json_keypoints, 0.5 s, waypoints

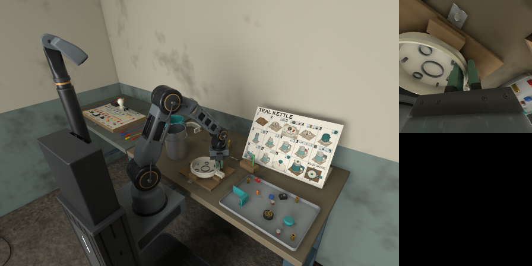R 437 -113 40, 0 0 -100, 65 -76 0, 13. Base. Camera -334 -654 736, 67 57 -47, 63 -78 -6
{"arm": {"points": [437.1, -113.1, 159.8, 425.8, -100.2, 39.8, 447.4, -125.5, 39.7]}, "base": [0.0, 0.0, 0.000]}

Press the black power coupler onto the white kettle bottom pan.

{"arm": {"points": [431.2, -127.6, 198.9, 420.5, -114.5, 79.0, 441.4, -140.4, 78.9]}}
